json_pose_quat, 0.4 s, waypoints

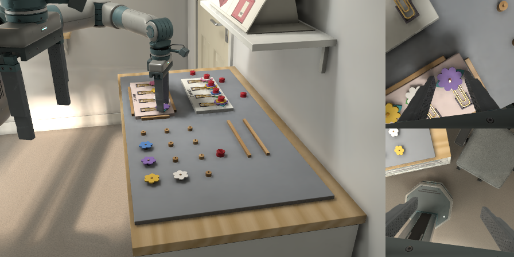R 396 -195 311, 0 0 -100, 0 -100 0, 128. L 451 464 44, 0 0 -100, -5 -100 0, 59. Base. Camera 753 -792 616, -14 88 -46, 99 15 -1
{"right": {"position": [0.396, -0.195, 0.311], "rotation": [0.000, 1.000, 0.000, -0.001], "gripper": 0.128}, "left": {"position": [0.451, 0.464, 0.044], "rotation": [0.001, 1.000, -0.023, 0.000], "gripper": 0.059}, "base": [0.000, 0.000, 0.000]}

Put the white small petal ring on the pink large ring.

{"left": {"position": [0.465, 0.435, 0.074], "rotation": [-0.002, 1.000, -0.017, -0.002]}, "base": [-0.001, 0.000, 0.000]}
